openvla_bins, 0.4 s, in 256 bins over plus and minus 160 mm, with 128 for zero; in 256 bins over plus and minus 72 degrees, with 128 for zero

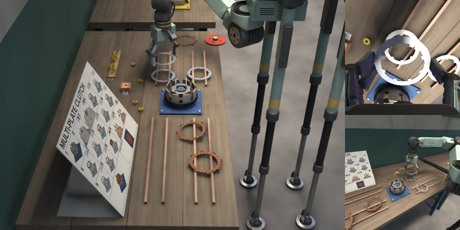R -36 -228 1890, 0 79 61, 84 -33 42, 97. Base. Camera 1052, -1 -80 -60

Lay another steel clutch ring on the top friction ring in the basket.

152 161 55 127 101 108 186 128 128 128
